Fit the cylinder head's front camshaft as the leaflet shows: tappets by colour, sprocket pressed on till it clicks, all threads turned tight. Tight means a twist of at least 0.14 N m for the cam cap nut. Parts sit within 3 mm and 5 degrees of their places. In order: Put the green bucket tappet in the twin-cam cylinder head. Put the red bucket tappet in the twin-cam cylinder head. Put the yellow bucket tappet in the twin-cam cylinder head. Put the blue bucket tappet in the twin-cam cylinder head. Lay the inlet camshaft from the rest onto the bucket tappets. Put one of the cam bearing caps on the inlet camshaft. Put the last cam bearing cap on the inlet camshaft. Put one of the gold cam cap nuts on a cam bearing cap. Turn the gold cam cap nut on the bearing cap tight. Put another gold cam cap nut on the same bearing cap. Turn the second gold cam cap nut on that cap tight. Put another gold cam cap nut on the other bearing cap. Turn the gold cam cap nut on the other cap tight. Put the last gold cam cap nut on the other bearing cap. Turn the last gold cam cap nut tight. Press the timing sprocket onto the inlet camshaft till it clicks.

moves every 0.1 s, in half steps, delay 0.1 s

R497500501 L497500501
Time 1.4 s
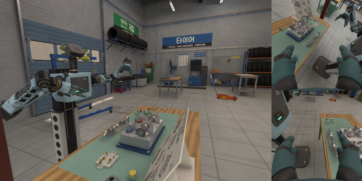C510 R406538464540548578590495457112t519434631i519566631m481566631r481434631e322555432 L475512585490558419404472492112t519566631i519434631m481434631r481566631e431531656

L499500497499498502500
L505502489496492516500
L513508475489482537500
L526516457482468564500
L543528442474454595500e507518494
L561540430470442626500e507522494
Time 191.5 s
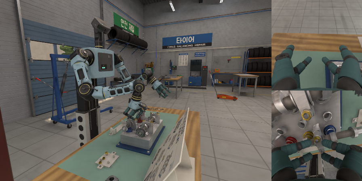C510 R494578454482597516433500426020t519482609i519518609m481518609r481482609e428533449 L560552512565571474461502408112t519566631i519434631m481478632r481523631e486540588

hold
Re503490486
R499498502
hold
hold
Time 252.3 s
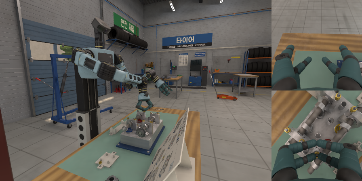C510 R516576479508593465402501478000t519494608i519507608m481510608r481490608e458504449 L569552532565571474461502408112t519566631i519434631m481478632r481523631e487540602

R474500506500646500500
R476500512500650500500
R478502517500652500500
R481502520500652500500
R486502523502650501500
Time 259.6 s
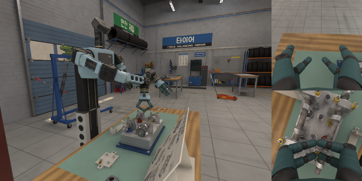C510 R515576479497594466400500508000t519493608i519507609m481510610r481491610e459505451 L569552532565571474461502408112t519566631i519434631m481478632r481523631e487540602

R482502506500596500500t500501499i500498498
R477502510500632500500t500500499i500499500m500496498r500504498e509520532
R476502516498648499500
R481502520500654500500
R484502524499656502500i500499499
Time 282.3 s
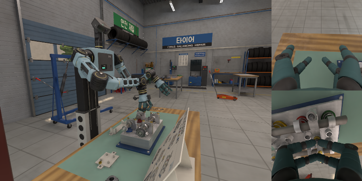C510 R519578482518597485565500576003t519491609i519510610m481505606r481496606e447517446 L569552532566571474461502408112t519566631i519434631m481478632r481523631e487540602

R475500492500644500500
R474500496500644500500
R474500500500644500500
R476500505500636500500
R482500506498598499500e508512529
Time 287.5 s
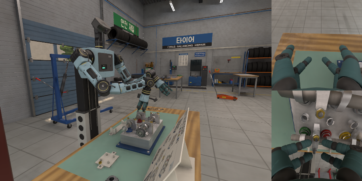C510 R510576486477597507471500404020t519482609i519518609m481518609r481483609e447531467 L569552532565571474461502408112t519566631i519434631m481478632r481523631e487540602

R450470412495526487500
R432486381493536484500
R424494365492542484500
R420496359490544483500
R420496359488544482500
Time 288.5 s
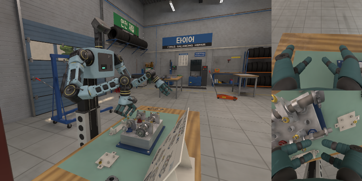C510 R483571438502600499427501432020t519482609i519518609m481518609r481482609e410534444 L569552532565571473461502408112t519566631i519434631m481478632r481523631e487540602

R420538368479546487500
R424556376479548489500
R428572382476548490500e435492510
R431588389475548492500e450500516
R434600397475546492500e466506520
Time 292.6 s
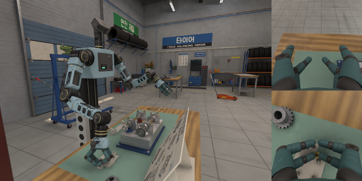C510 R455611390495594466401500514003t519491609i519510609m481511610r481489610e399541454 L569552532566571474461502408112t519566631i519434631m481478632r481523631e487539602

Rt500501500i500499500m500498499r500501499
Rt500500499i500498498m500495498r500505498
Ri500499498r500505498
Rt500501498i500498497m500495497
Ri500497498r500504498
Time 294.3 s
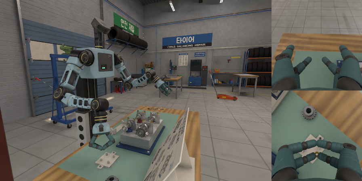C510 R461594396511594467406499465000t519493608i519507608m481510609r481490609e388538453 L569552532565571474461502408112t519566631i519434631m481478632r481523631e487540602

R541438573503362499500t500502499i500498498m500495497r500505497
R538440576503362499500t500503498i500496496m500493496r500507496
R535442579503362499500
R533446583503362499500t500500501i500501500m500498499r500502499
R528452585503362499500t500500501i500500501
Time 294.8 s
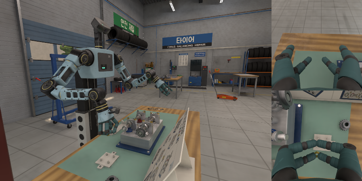C510 R470581411532594491475499403000t519494608i519506607m481510609r481490609e380527443 L569552532566571474461502408112t519566631i519434631m481478632r481523631e487540602

R525456586503362499500
R521460586503362499500
R519464586503364499500t500502498i500497498m500495497r500505497
R515470584503364499500t500503497i500495496m500493495r500507495
R513474583502362501500t500502498i500497498m500495497r500505497
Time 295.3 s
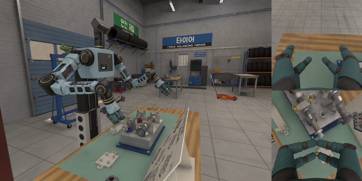C510 R475573429525594521566499425000t519493609i519507608m481510609r481490609e386520433 L569552532566571474461502408112t519566631i519434631m481478632r481523631e487540602

R512480581502362501500t500499500i500500499m500498498r500502498
R511484578502362501500i500501500
R513490574502362501500
R513492573502362501500t500501500e600506504
R517494570500364500500t500502499i500497498m500495497r500505497e600488498
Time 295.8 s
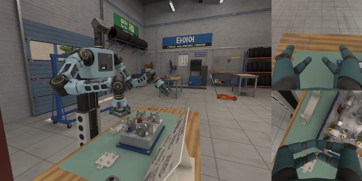C510 R477570446496594533599500512000t519493608i519507608m481510609r481490609e403521431 L569552532566571474461502408112t519566631i519434631m481478632r481523631e487540602

R518496566500364500500t500503498i500495497m500493496r500507496e603470492
R520498562500364500500t500503498e602458494
R522498557500364500500t500500501i500500501m500498498r500502498e604454500
R527498554500366500500i500501500r500502498e603450508
R530498553500366500500e602452516
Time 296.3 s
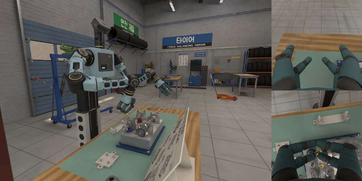C510 R481569459470594515546500589000t519494608i519506607m481510609r481490609e423516430 L569552532566571474461502408112t519566631i519434631m481478632r481523631e487540602

R534500553500366500500t500500499e596456524
R538500555500364500500t500501499i500498499m500496498r500503498e588468534
R544500557500364500500t500502498i500496498m500494497r500506497
R547498558500364500500t500503498i500495497m500493496r500506496
R550498562500364500500t500501499i500498499m500495497r500505497
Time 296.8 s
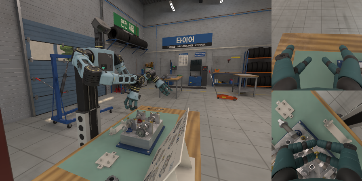C510 R488569469470594484454500589000t519493608i519507608m481510609r481490609e442508435 L569552532566571474461502408112t519566631i519434631m481478632r481523631e487540602

R554498563500366500500t500499500i500501500m500498498r500502498
R553498565500370500500t500499500
R551498564500380500500
R541500554500402500500t500501499i500499499m500497498r500503498
R529500540500428500500t500503499i500496498m500494497r500506497
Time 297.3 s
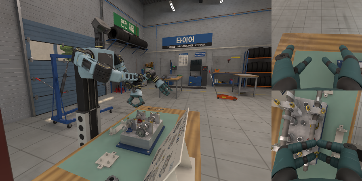C510 R500569481494594466401500515000t519492608i519507608m481510609r481490609e453505444 L569552532565571474461502408112t519566631i519434631m481478632r481523631e487540602

R516500524501458498500t500503498i500495497m500493496r500507496
R506498511
Rt500500501i500500501m500498498r500502498
hold
R498500499500500500500
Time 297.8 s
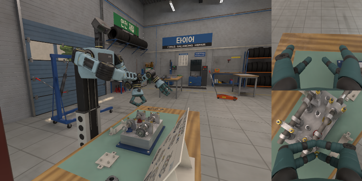C510 R505569486506594466402500482000t519494608i519506607m481510609r481490609e456503446 L569552532565571474461502408112t519566631i519434631m481478632r481523631e487540602

Rt500500499
Ri500500499
hold
R497506497506500502500t500501499i500499498m500496498r500504498
R496518490514500503500t500503498i500496497m500494496r500506496
R496526488516498504500m500493496
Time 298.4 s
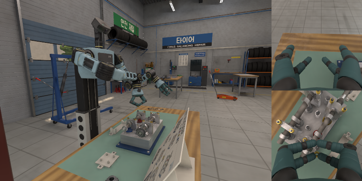C510 R505569486506594466402500482000t519493608i519507608m481510609r481490609e456503446 L569552532565571474461502408112t519566631i519434631m481478632r481523631e487540602

R496528490512498503500t500501499i500498499m500496497r500504497
R498520495t500500501i500500501m500498499r500502499
R496512498
R497504501502500501500
hold
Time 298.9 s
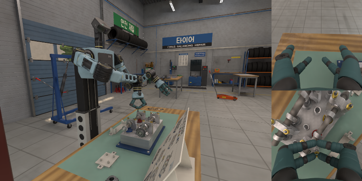C510 R504574485504596473402499481000t519493609i519507608m481510609r481490609e453505444 L569552532565571474461502408112t519566631i519434631m481478632r481523631e487540602

Ri500500499
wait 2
Rt500501499i500498499m500496498r500504498
R496500498t500503498i500496497m500494496r500506496
Ri500495497
Rt500501499i500498499m500496497r500504497
Rt500499500i500500501m500498498r500502498
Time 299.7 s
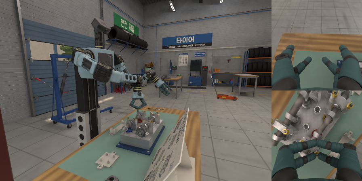C510 R504575485504596474402499481000t519494608i519506607m481510609r481490609e453505443 L569552532565571474461502408112t519566631i519434631m481478632r481523631e487540602

R498498499i500501500
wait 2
Rt500502498i500497498m500495497r500505497
R498500499t500503498i500495497m500493496r500506496
R497504501t500503498
R497510501t500501500i500499500m500497498r500503498
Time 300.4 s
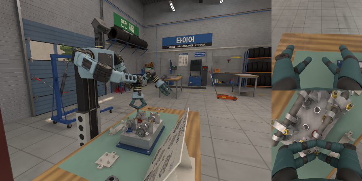C510 R504575484504596474402499481000t519494608i519506607m481510609r481490609e453505443 L569552532565571474461502408112t519566631i519434631m481478632r481523631e487540602

R497512501t500500501i500501501r500502499
R497510501
R498498499m500497498
R498496499t500500499
Ri500499499
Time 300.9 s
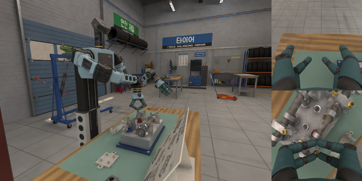C510 R504576485503596474402498481000t519493609i519507608m481510610r481491608e453506444 L569552532565571474461502408112t519566631i519434631m481478632r481523631e487540602

hold
hold
Rr500502499
Rt500501499i500498499m500496497r500503498
R497496501t500503498i500496497m500494495r500506496
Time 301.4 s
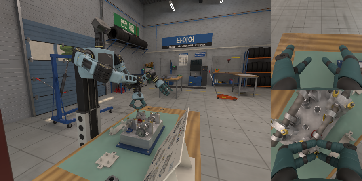C510 R504575484504596474402499481000t519493608i519507608m481510609r481490609e453505443 L569552532565571474461502408112t519566631i519434631m481478632r481523631e487540602

R497494501m500493495
R497490501t500502500i500498499m500495497r500504498
R498490499t500500501i500501501m500497498r500502499
hold
hold
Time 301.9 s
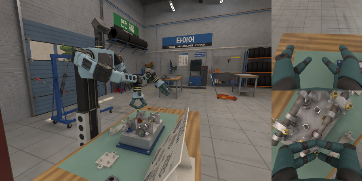C510 R504574485504596474402499481000t519493608i519507608m481510609r481490609e453505443 L569552532565571474461502408112t519566631i519434631m481478632r481523631e487540602

hold
R497498501494500498500t500501499i500497498m500495497r500505498
R497496501488500497500t500503497i500495496m500493495r500506496
R498496504480500496500
R498496504476500496500t500499500i500500499m500498498r500502498
R498498504477500497500t500499500i500500501
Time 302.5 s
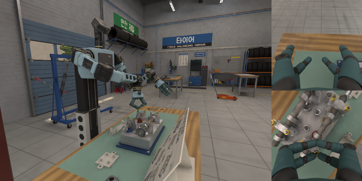C510 R504574484505594467402499481000t519494607i519506607m481510609r481490609e454505444 L569552532565571474461502408112t519566631i519434631m481478632r481523631e487540602

R498496504482500497500
R499498502487500499500
Rt500502499i500498498m500495497r500505497
Rt500503499i500496497m500493496r500506496
Rt500503499
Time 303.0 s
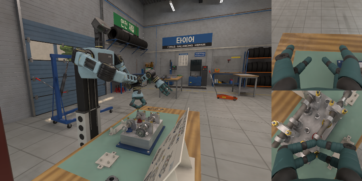C510 R505573485506590457402498482000t519493608i519506608m481510609r481490609e457505449 L569552532565571474461502408112t519566631i519434631m481478632r481523631e487540602

Rt500500501i500501500m500498498r500502498
Ri500501500r500502499
hold
Rt500500499i500499500
R496500500t500502498i500497498m500495497r500505497
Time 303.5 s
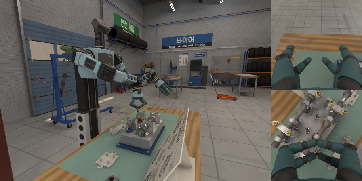C510 R505573485506590457402497482000t519493609i519507608m481510609r481490609e457505449 L569552532565571474461502408112t519566631i519434631m481478632r481523631e487540602

R496504500t500503498i500495497m500493496r500507496
R496506500t500503498
R497510501t500499500i500500501m500498498r500502498
R497512501t500499500m500498498
R498510499
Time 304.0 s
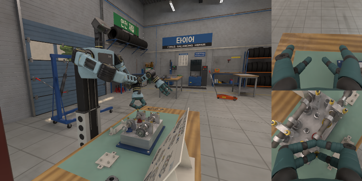C510 R504574485506590457402497482000t519493608i519506608m481510609r481490609e457505449 L569552532565571474461502408112t519566631i519434631m481478632r481523631e487540602

R498506499i500500499
Rt500502499i500499498m500496498r500504498
Rt500503498i500496497m500494496r500506496
Rt500503498r500507496
Rt500501500i500498500m500496498r500504498
R496500500501512498500t500500501i500500501m500498499r500503499
R489500500501552498500
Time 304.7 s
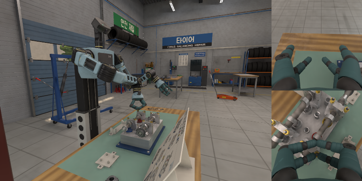C510 R505576485506590457402498482000t519493608i519506608m481509609r481490609e457506449 L569552532565571474461502408112t519566631i519434631m481478632r481523631e487540602

R481502499501596498500
R476502501501628498500i500500499e505526530
R474502505499640497500e508518529
R477500510498644499500e501524524
R479500515498646499500t500501498i500498498m500496497r500504497e493530517
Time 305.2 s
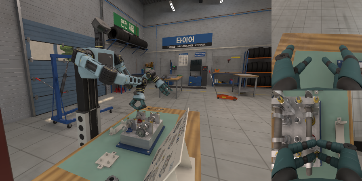C510 R501576485478591464414499551000t519493609i519507608m481510609r481490609e458509454 L569552532565571474461502408112t519566631i519434631m481478632r481523631e487540602

R482500518498646499500t500504497i500494496m500492495r500508495e484534507
R485500520500646500500t500505496i500492494m500490493r500509493e477532497
R491500522499646502500t500501499i500498499m500495497r500505497e469532487
R496502524499648502500t500499500i500501500m500498498r500502498e461532480
R502502522499648502500
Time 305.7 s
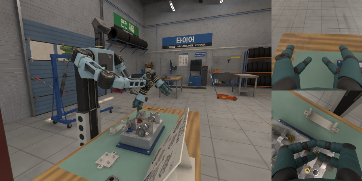C510 R498576490458591500500500600000t519494608i519506607m481510609r481490609e455516455 L570552532565571473461502408112t519566631i519434631m481478632r481523631e487540602

R506502522500648500500t500499500i500501500
R512500518502646501500m500498499
R515500515502646501500t500503499i500496498m500494497r500506497
R520500510502646501500t500505497i500492495m500491494r500509494
R521500507500648500500m500490494
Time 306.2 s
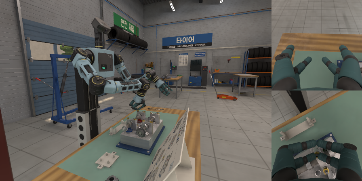C510 R501576495478590537586500550000t519493608i519507607m481510609r481490609e443523448 L569552532565571473461502408112t519566631i519434631m481478632r481523631e487540602

R523500501501648498500t500502498i500496497m500493495r500507495
R523500497501648498500t500499501i500502501m500498499r500502499
R521500491501646498500
R521500487503646499500t500499501
R518500483501646498500
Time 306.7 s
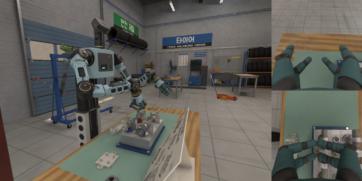C510 R506576495520591536587500451000t519493608i519507608m481510609r481490609e426531445 L569552532565571473461502408112t519566631i519434631m481478632r481523631e487540602

R515500480501648498500t500502498i500496497m500494496r500506496
R509500478499648497500t500505496i500492495m500491494r500510494
R506500474499648497500r500510493e491544574
R500500474499648497500t500503498i500496497m500493495r500508495e504540586
R497500475499636497500t500499501i500502501m500498499r500503499e516534587
